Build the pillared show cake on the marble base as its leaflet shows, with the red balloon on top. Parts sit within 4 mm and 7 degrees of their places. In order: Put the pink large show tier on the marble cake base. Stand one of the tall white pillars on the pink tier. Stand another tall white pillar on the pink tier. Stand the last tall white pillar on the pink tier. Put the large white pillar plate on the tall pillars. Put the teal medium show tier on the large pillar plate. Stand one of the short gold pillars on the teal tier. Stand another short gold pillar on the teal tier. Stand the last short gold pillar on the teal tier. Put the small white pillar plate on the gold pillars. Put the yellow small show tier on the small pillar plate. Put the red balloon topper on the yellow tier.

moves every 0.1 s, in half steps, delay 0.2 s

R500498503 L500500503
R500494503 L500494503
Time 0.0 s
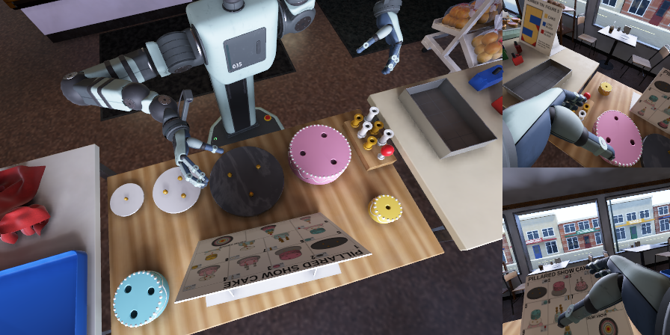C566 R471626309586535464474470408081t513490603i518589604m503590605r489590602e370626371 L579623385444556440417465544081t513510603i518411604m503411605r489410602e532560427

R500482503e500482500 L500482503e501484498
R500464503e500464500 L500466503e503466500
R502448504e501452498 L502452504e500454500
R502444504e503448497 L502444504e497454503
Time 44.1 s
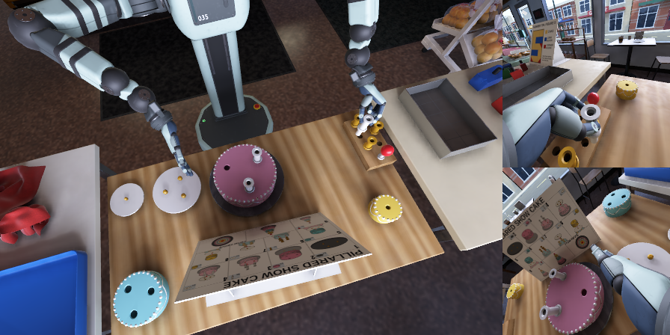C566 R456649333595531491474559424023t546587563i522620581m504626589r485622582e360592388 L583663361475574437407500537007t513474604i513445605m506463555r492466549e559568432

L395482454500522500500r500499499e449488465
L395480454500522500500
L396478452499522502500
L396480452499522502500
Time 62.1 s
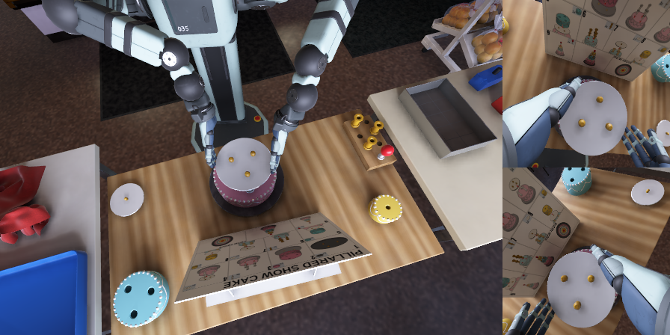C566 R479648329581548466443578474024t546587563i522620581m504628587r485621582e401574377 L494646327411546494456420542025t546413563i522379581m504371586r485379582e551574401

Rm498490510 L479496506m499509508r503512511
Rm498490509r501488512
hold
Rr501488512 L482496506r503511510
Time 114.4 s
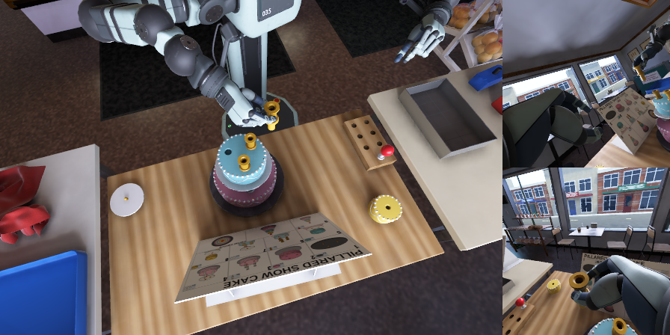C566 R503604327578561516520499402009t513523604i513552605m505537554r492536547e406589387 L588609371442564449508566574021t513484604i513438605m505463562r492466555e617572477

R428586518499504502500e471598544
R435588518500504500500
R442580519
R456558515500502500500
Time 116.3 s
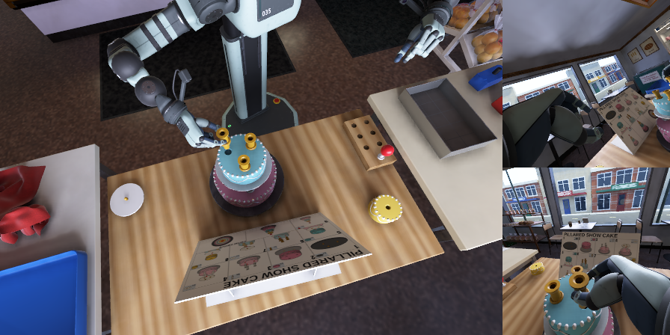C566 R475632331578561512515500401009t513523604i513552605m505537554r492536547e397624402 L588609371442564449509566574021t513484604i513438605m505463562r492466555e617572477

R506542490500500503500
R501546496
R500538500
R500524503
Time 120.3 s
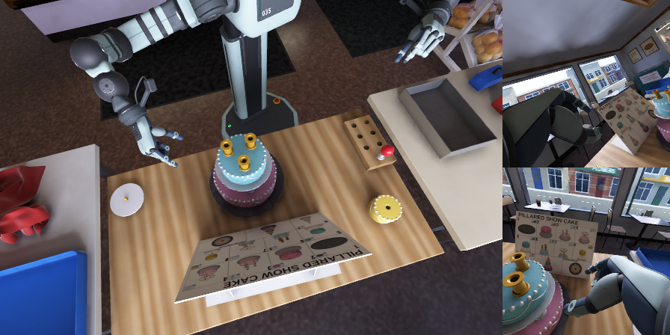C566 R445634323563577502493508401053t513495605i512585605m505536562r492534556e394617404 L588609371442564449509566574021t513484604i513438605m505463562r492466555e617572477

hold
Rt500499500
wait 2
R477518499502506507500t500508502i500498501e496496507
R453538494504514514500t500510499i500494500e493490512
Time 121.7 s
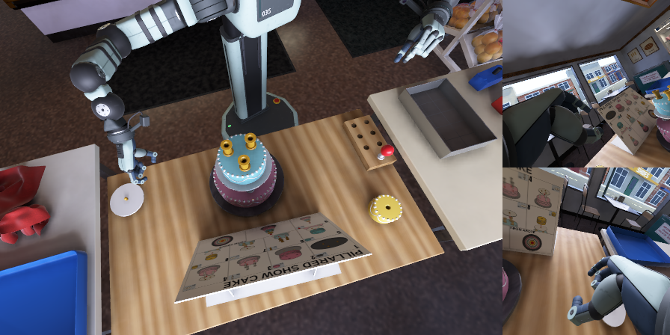C566 R415658317538593496463511408023t513515591i513565592m505536562r492534556e393615406 L588609371442564449509566574021t513484604i513438605m505463562r492466555e617573477

R415570483508526528500
R415570483507526526500i500497500
R418568483508524525500t500502500
R420566483508524525500t500500499i500498499
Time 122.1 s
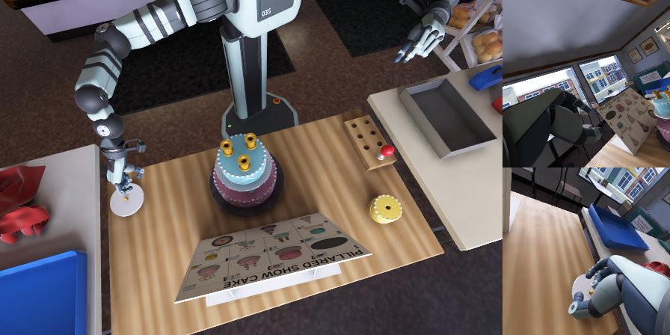C566 R396673313519598497445507417017t514518591i514559591m505536562r492534556e395613401 L588609371442564449509566574021t513484604i513438605m505463562r492466555e617573477

R436552486503520521500t500503499i501495499m500500498r500500498
R452536491503514515500t500502500i500500501m500501500r500499500
R476516498501508508500t500502500i500499500
Ri500502500m500500501r500500501
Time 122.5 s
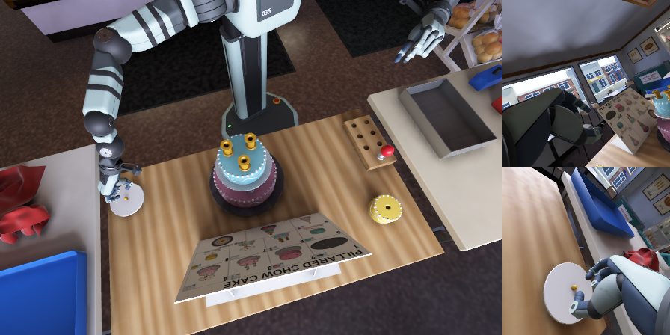C566 R381686310503600500433501426014t514520590i515556591m505536561r492534555e401609391 L588609370442564449508566574021t513484604i513438605m505463562r492466555e617573477

hold
hold
hold
hold
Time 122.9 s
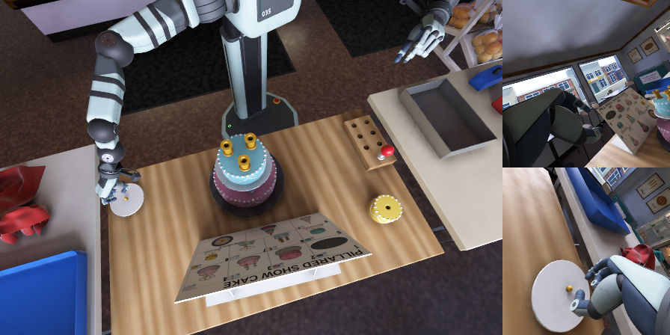C566 R378688309500600500431500428013t514521590i515557591m505537562r492534556e401609390 L588609371442564449509566574021t513484604i513438605m505463562r492466555e617573477

hold
R503498503
hold
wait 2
R500518500
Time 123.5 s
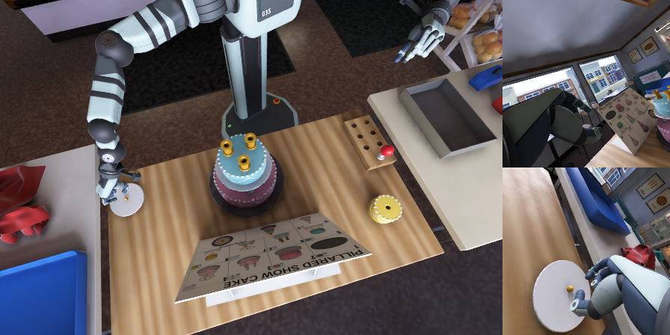C566 R379688309500600500431500428013t514521590i515558591m505537562r492534556e401609390 L588609371442564449509566574021t513484604i513438605m505463562r492466555e617573477

R498540499t500501500i500499500
R500546500t500505500i500496500
R502538501i500496500
R500520503i500496500
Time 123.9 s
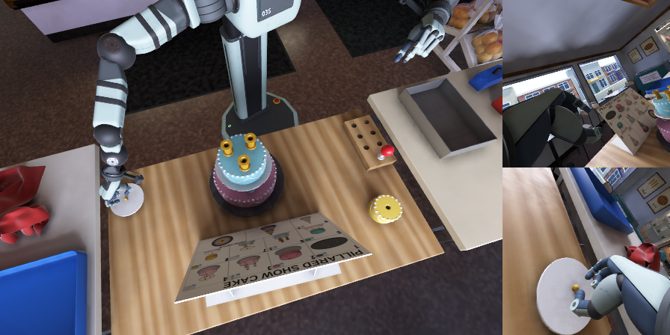C566 R379695309500600500431500428011t514523590i515556591m505537562r492534556e405609386 L588609371442564449508566574021t513484604i513438605m505463562r492466555e617573477

R500506503i500496500
Rt500501500i500495500
Rt500502500
Rt500502500i500495500
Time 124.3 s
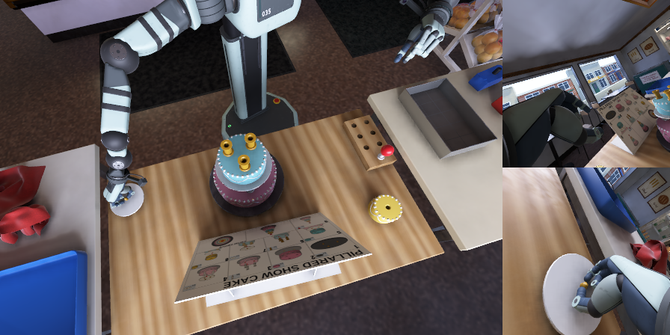C566 R379698309500600500431500428005t514526590i515551591m505536562r492534556e406610384 L588609371442564449509566574021t513484604i513438605m505463562r492466555e617573477

Rt500503500i500495500
Rt500499500i500499500
Rt501501499i501499499r500500499
Rt501504497i501497497m500500497r500500497
hold
Rt500505498i500496498r500500498
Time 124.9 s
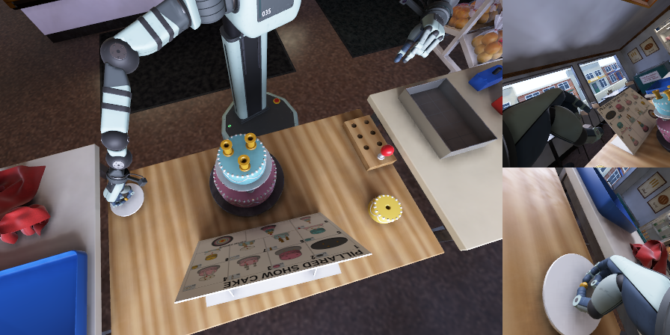C566 R379698309500600500431500428003t515527590i516548591m505536562r492534555e406610384 L588609371442564449509566574021t513484604i513438605m505463562r492466555e617573477

Rm500500497r500500498e509490489 Le501502496
Rr500500498
Rm500500497r500500498e512484486
Re516484484 Le500498497
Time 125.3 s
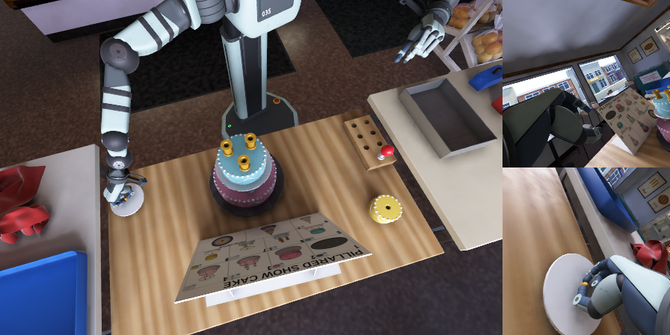C566 R379698309500600500431500428002t514528590i515548591m505536559r492534552e407609384 L588609371442564449509566574021t513484604i513438605m505463562r492466555e617573477

Ri501495498m500500497r500500498e518482481 Le498500499
Re520486483
R502496501e522484480 Le500498497
Rm500501499r500501498e528484476
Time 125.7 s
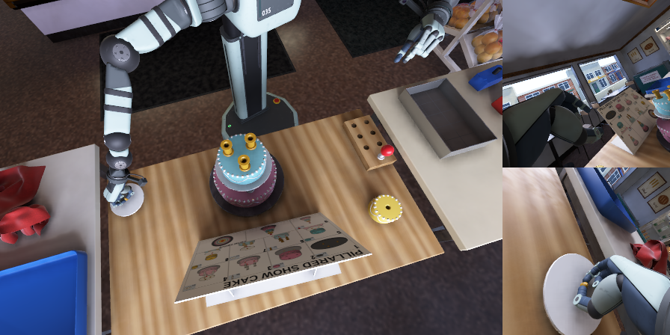C566 R379698309500600500431500428001t514528590i515548591m505537555r492534550e410605380 L588609371442564449508566574021t513484604i513438605m505463562r492466555e617572477

Re528484479
R500496503e531484479
Re529490478
Rm500500499r500501499e532492477
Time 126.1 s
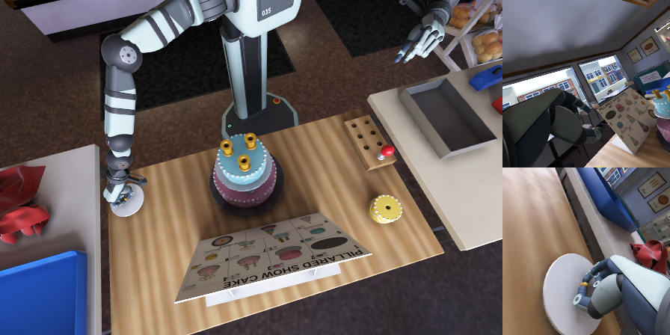C566 R379698309500600500431500428002t514528590i516547591m505537553r492535548e415602376 L588609371442564450508566574021t513484604i513438605m505463562r492466555e617573477

R500498503499498502500e534494479
R502496501e535498477
Re536500478
Re538506477
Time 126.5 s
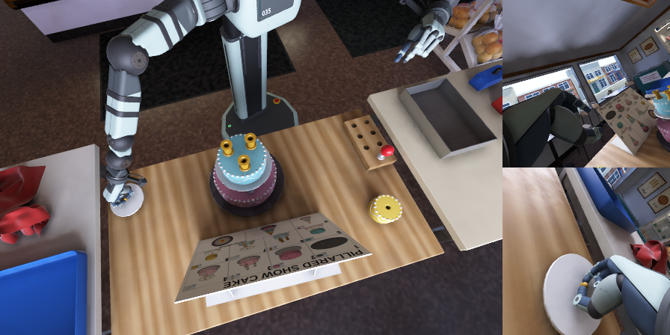C566 R379698309500600500431500428002t514528590i516547591m505537553r492536547e420600372 L588609371442564449509566574021t513484604i513438605m505463562r492466555e617572477

Re539510478
Re537512481
R503476503 L488506498498500499500
R506450502 L472516490497502497500
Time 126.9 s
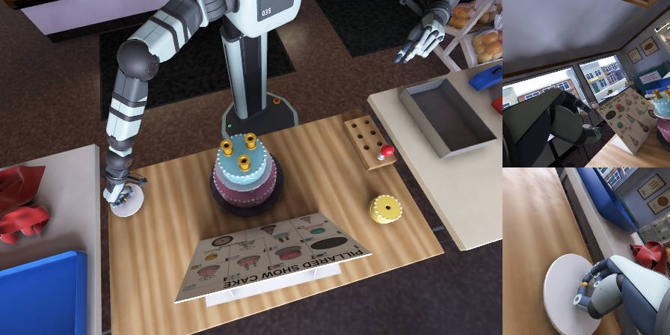C566 R379698309500600500431500427002t514528590i516547592m505537552r492536547e429601367 L588609371442564449508566574021t513484604i513438605m505463562r492466555e617572477

R525428505500492500500e521434500 L454528480495504496500
R549418510500482500500e537416502 L441538471494504495500
R568410513500474500500e547408506 L435544466494504495500
R575408516500470500500 L432544466494504495500
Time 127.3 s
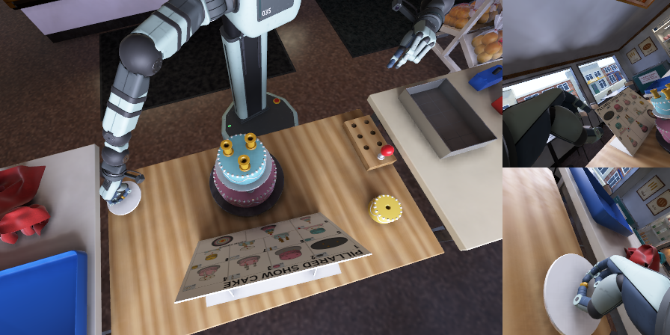C566 R382688309500600500434500425002t514528590i516547592m505537552r492536547e434589367 L581613367443564449511568573021t513484604i513438605m505463562r492466555e616574470

R575410516500468500500 L432544466494504495500
R578410516500468500500 L429544466495504493500
R577412515500468500500 L430542465494504492500
R578412516501468498500 L432542466492502494500
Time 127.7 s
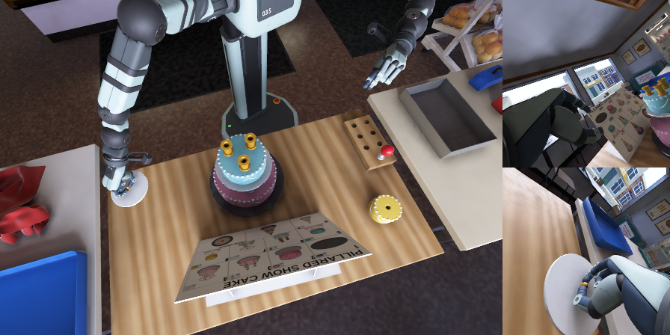C566 R397669312500600499451499413002t514528590i516547592m505537552r492536547e444570371 L566623359444564448516570570021t513484604i513438605m505463562r492466555e612577456

R578410516503466500500 L432544466494504495500
R579410514502466501500 L432544466494504495500
R581414516500468500500 L430544465494504495500
R585420517500468500500e552458541 L432544466494504495500
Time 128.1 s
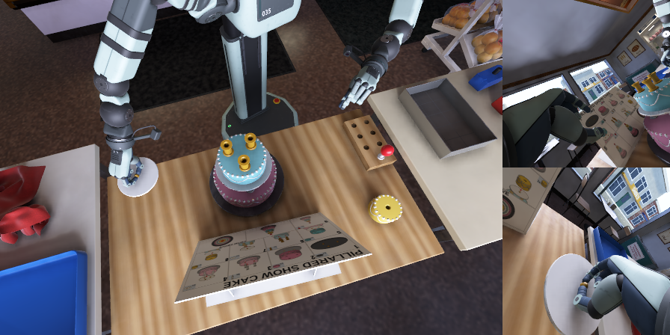C566 R413651314500600500473500404002t514528590i516547592m505537552r492536547e454555380 L552633351445565447521572566021t513484604i513438605m505463562r492466555e606584442

R592430517500468500500e556466539 L432542466492504494500
R602438518501468498500 L432544466492504494500
R605454521501468498500 L436542467495502493500
R608466520500468500500 L438538469495502493500
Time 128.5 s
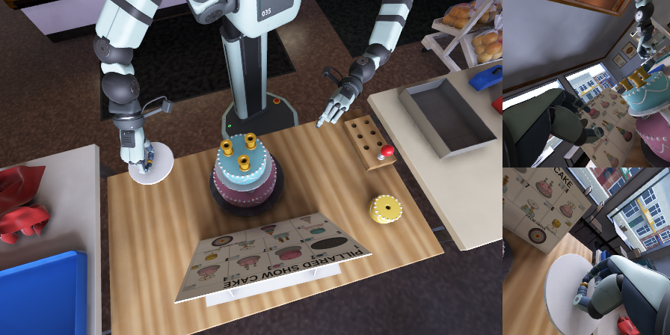C566 R432635317500600500496500400002t514528590i516547592m505537552r492536547e465547389 L537642343446564446526574562021t513484604i513438605m505463562r492466555e596593431

R613480521500468500500 L448530475495502496500
R615490521500468500500 L466522485497502497500
R618494521500466500500 L484512494
R620496522500466500500t501504499i501495497 L494502500498500499500
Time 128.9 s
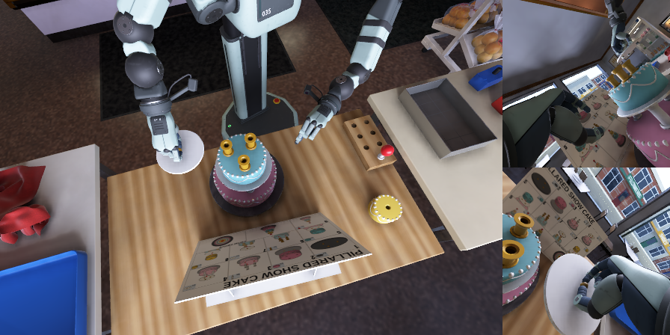C566 R455630321500600500519500402002t514528590i516547592m505537552r492536547e475543397 L525650337447564445530575559021t513484604i513438605m505463562r492466555e588601424

R610498522500470500500
R601498520500472500500e542508512
R572496514501480498500e532508506
R540498508500490497500
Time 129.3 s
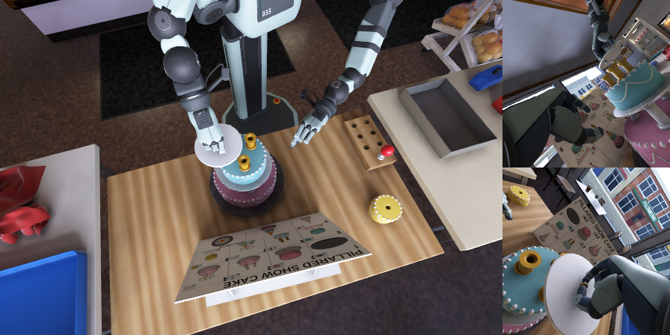C566 R479630325499600500541500409002t515528590i516547591m505537552r492536547e484543401 L524651336447565445531575558021t513484604i513438605m505463562r492466555e587601424

R515498504498496499500
R503498503
R500496503 L500498503
hold
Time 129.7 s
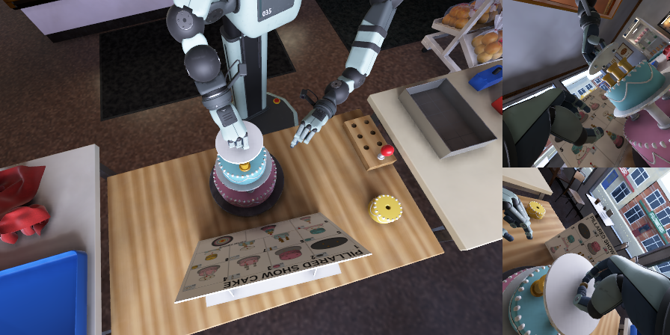C566 R486630326500600500548500412002t515528590i516547591m505537552r492536547e486544402 L523651336447565445531575558021t513484604i513438605m505463562r492466555e587601424

hold
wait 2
R497498503
hold
hold
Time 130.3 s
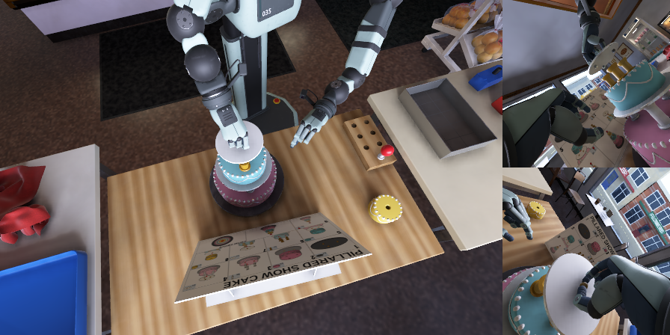C566 R486630326500600500548500412002t515528590i516547591m505537552r492536547e486544402 L524651336447565445531575558021t513484604i513438605m505463562r492466555e587601424

hold
R500500506497484500500
R500500506497468500500
R498502506496460499500
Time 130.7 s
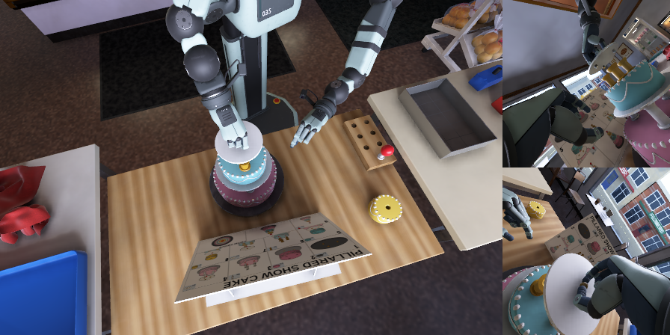C566 R486630326500600500548500412002t515528590i516547591m505537552r492536547e486544402 L524651336447565445531575558021t513484604i513438605m505463562r492466555e587601424

R498502506496460499500
R499502507494460500500
R502500507494462500500
R502502507496462499500
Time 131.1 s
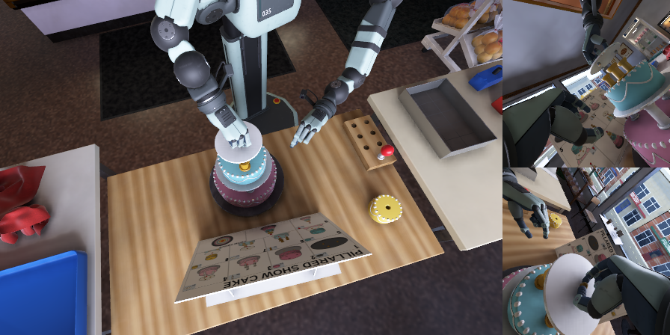C566 R486630326501600496573497432002t515528590i516547591m505537552r492536547e478544396 L523651336447565445531575558021t513484604i513438605m505463562r492466555e587601424

R499502507496462499500
R498502506496462499500
R499500504496464499500
R500500506497476500500
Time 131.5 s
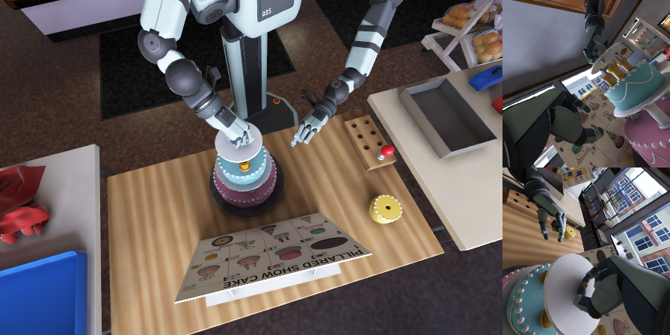C566 R486631327503600494589494455002t515528590i516547591m505537552r492536547e471546391 L523651336447565445531575558021t513484604i513438605m505463562r492466555e587601424

hold
R502498504
hold
R500500503500502500500
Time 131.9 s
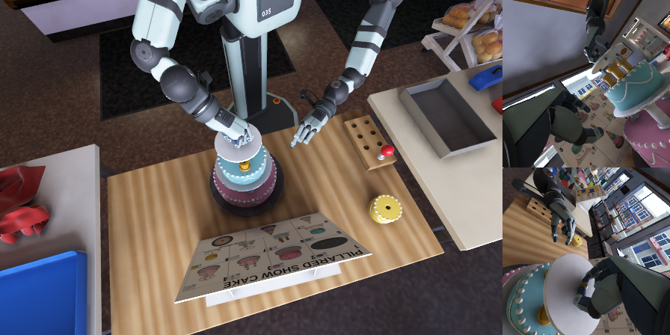C566 R486631327504600493593494465002t515528590i516547591m505537552r492536547e469547389 L524651336447565445531575558021t513484604i513438605m505463562r492466555e587601424

R503514500503506503500
R507526498506508505500
R507530498505506504500
R504526501
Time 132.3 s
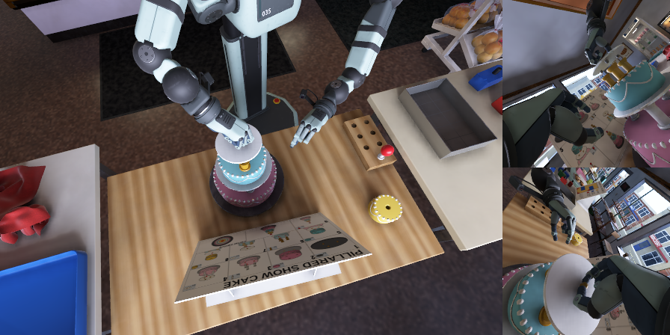C566 R486634327503600495592496462002t515528590i516547591m505537552r492536547e470548388 L523651336447565445531575558021t513484604i513438605m505463562r492466555e587601424

R500514503
R499504504
hold
hold
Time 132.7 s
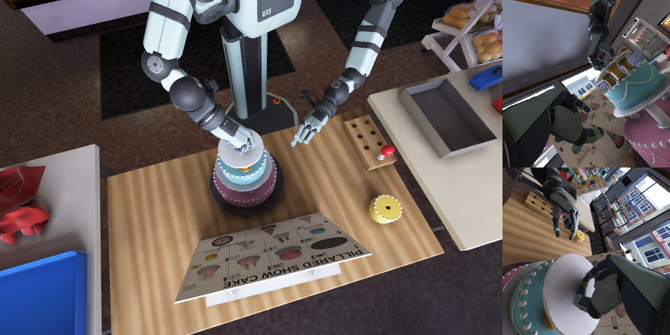C566 R487638327501600496592497460002t515528590i516547591m505537552r492536547e471550386 L523651336447565445531575558021t513484604i513438605m505463562r492466555e587601424

hold
Li500499500
Lt515493500i500490500m500500507r500500502
Lt536476493i500471496m499490528r499500516
Lt542459479i504456486m498453542r497475541
Lt527448466i507460482m499417520r494431536
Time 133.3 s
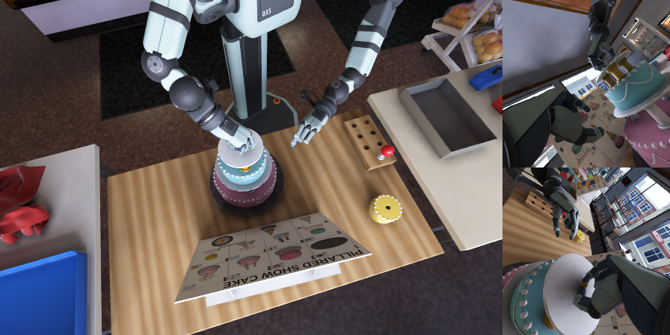C566 R487638327501600496592497460002t515528590i516547591m505537552r492536547e471550386 L523651336447565445531575558021t516482605i513435606m505464564r492466556e587601424

Lt500450464i508472481m500421493r494416508
Lt486467476i506486488r496438483
Lt489486491i504493493r499475482
Lt493496499m500496495r500493492
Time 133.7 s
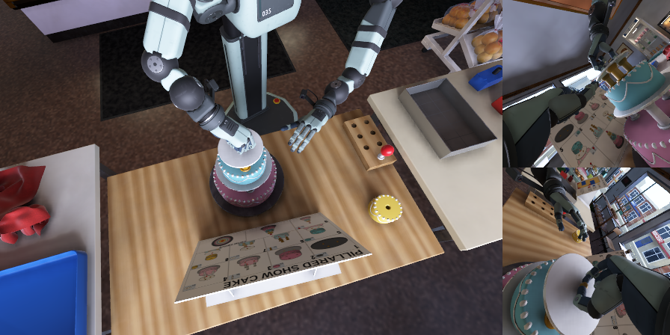C566 R487638327501600496592497460002t515528590i516547591m505537552r492536547e471550386 L523651336447565445531575558027t557421567i520384586m503379594r485392594e587601424

Rt501503499i501497498 Lr500497496
Rt500501500i500499500 Lt498499499i500499498m500499499
Rt500499500i500501500 Lr500501500
hold
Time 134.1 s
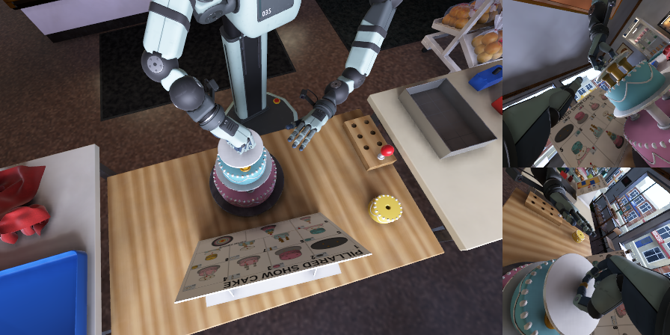C566 R487638327501600496592497460002t515528590i516547591m505537552r492536547e471550386 L523651336447565445531575558025t547413563i523379581m504372586r485380585e587601424

Rt500499500i500501500 Li500499499r500497496
Rt500499500i500501500
Rt500496500i500503499
Rt500494501i500504500 Li500499498
